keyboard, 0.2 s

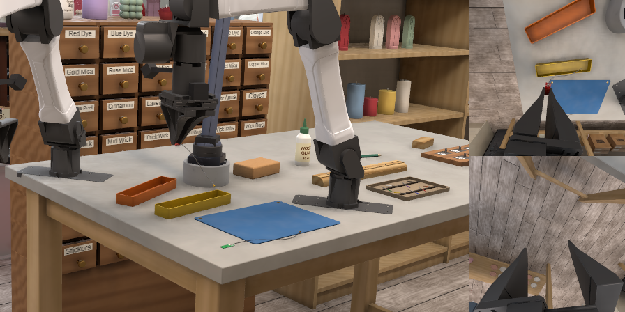R -414 317 1313, 1 100 4, 97 0 -25, 75. L -91 289 1397, 1 100 0, 87 -1 49, 9. Camera 432, 1 22 98, 100 -5 0

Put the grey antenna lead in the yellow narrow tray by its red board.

L> a2 f2 w2 x3
